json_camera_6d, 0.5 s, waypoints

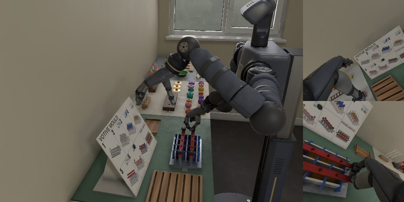R 220 149 1423, 1 91 41, -91 -16 37, 0, tips 25 51 117, 22 56 123, 6 63 125, -10 43 56, -22 42 51. L 18 0 943, 1 91 41, 98 6 -16, 96, tips 15 12 123, 21 -106 124, 4 -106 125, -13 -107 122, -28 -104 102. Base. Camera 813, -1 -91 -41
{"right": {"position": [0.220, 0.149, 1.423], "rotation": [-0.405, 0.374, -0.835, -0.914, -0.159, 0.372], "gripper": 0.000, "thumb": [0.025, 0.051, 0.117], "index": [0.022, 0.056, 0.123], "middle": [0.006, 0.063, 0.125], "ring": [-0.010, 0.043, 0.056], "little": [-0.022, 0.042, 0.051]}, "left": {"position": [0.018, 0.000, 0.943], "rotation": [0.173, -0.409, 0.896, 0.985, 0.062, -0.162], "gripper": 0.096, "thumb": [0.015, 0.012, 0.123], "index": [0.021, -0.106, 0.124], "middle": [0.004, -0.106, 0.125], "ring": [-0.013, -0.107, 0.122], "little": [-0.028, -0.104, 0.102]}, "base": [0.000, 0.000, 0.000]}

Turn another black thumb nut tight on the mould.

{"right": {"position": [0.227, 0.146, 1.424], "rotation": [-0.419, 0.383, -0.823, -0.908, -0.166, 0.385], "gripper": 0.000, "thumb": [0.021, 0.064, 0.111], "index": [0.021, 0.043, 0.119], "middle": [0.005, 0.045, 0.117], "ring": [-0.010, 0.043, 0.056], "little": [-0.022, 0.042, 0.051]}, "left": {"position": [0.021, -0.002, 0.943], "rotation": [0.173, -0.407, 0.897, 0.985, 0.064, -0.160], "gripper": 0.096, "thumb": [0.015, 0.012, 0.123], "index": [0.021, -0.106, 0.124], "middle": [0.004, -0.106, 0.125], "ring": [-0.013, -0.107, 0.122], "little": [-0.028, -0.104, 0.102]}, "base": [0.000, 0.000, 0.000]}
